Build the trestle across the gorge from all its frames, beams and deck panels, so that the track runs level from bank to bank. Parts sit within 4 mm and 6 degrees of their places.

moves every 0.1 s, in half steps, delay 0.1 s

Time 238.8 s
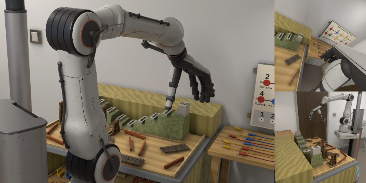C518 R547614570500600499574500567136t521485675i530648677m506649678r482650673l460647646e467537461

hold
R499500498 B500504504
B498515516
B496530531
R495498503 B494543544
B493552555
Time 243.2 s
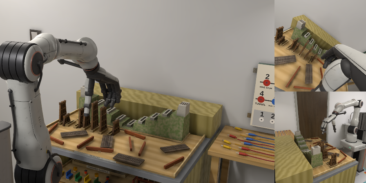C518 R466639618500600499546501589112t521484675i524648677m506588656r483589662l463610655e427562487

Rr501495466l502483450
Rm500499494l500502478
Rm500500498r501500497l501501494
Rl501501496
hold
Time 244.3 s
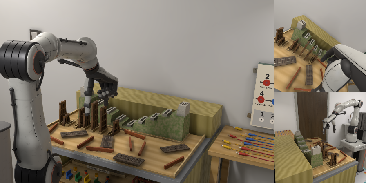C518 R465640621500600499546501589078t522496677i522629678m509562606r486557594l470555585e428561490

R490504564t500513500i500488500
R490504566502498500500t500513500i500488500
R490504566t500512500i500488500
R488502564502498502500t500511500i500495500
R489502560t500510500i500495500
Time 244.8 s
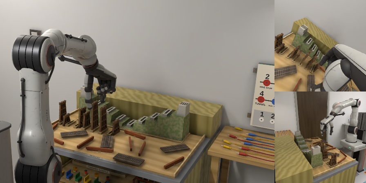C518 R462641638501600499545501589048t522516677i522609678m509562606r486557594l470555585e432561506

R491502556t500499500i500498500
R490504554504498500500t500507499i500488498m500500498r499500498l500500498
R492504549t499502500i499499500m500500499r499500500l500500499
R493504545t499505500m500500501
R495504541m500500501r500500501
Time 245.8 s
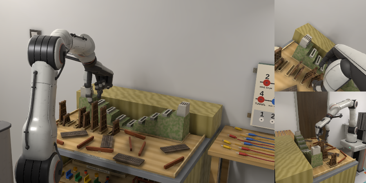C518 R458644663500600499543501590034t521528676i521605678m509562605r486557594l470555584e435565529

R498504504
R500504502
hold
R500500498
hold
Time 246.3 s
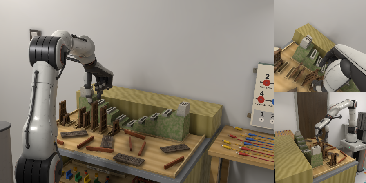C518 R458646665500600499543500590034t521528676i521605678m509562605r486557594l470555584e435565531

hold
R502498496
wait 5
R502498496
hold
R502496496
hold
hold
R500508498
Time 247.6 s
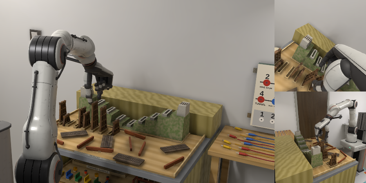C518 R458646665500600500543500590034t521528676i521605678m509562605r486557594l470555584e435565531

R500520500500502502500
R500524500
R502520498t500503500i500497500
R502512496t500505500i500494500
R502506498
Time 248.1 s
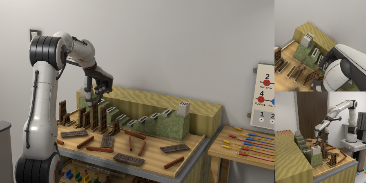C518 R457651665499600499543501590033t521529676i521604678m509562605r486557594l470555584e436565532

Rt500504500i500494500
Rt500504500i500494500
R500498496i500494500
Ri500496499
Rt501510498i501489497m500500497r500501497l501501498
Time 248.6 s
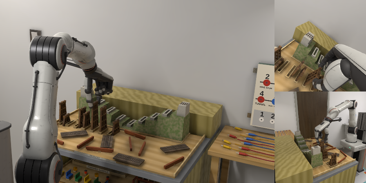C518 R458652665499600500543501590024t521534677i521597679m509562605r486557594l470555584e436566532

Rt501518496i502482495m500499495r500500496l501501496
Rt502520495i503481495m500500495r500500496
R502490498t502521495i503480495m500500495r500500496l501501496
R502482498m500500495r500500496l501501497
R500474496m500500496r500501496l501501497
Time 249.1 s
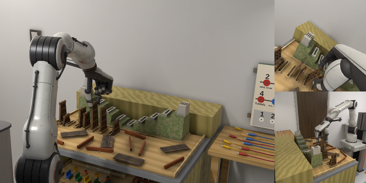C518 R457651665499600500543501590022t521535676i522596678m509562599r486557589l470557580e436566532

R500472496m500500496r500501496l500501497
R500480498m500500496r500501496l500501497
R502492498m500500496r500501496l500501497
hold
Rm500501497r499502498l500501498
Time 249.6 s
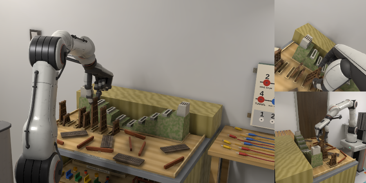C518 R457647665500600500543501590022t521535676i522596678m509562592r486558582l470559575e435565531

R500496498
R500486498m500502498r499502498
R502472496
R503448496
R508428497
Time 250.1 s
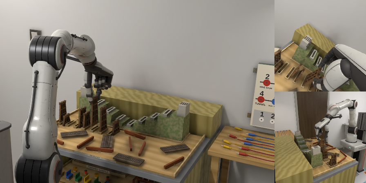C518 R457644665499600500544501590023t521535676i522596678m509564589r485560580l469560573e435565531

R514412500
R523404503
R537406506502500500500
R553416508504500498500
R572438511504500498500
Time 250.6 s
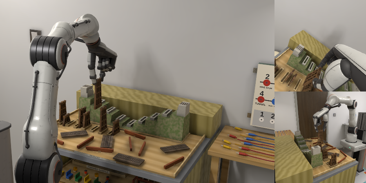C518 R463621667500600501544500590023t521535676i522595678m509564589r485560580l469560573e437565532

R587460516504498498500
R595482519506500497500
R597494518508500497500
R588520515508500497500
R578546513
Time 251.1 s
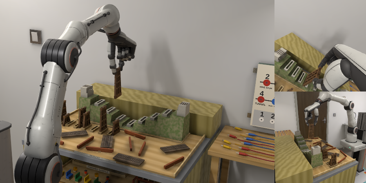C518 R486612672502600504543495590023t521535676i522596678m509564589r485560580l469560573e444569540

R558572509504500498500
R537588508504500498500
R518588502
R508578499
R502556498
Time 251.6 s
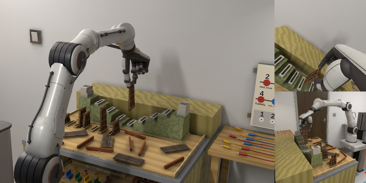C518 R500631675503600507543493590023t521535676i522596678m509564589r485560580l469560573e449571542

R500536496
R498518496
R498512498
R500508498502500500500
R500508498
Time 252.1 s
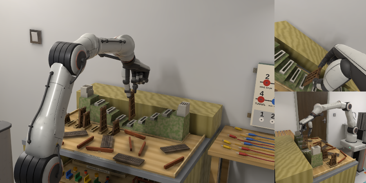C518 R500641675503600507543492590023t521535676i522596678m509564589r485560580l469560573e448571542

R500506498
R500506498
hold
R502502496
hold
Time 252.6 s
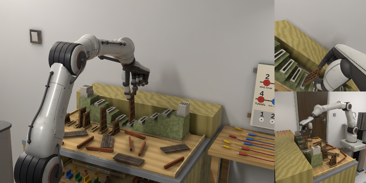C518 R500643675503600508543491590023t521535676i522595678m509564589r485560580l469560573e448571542

R500500498
hold
hold
hold
R500502498
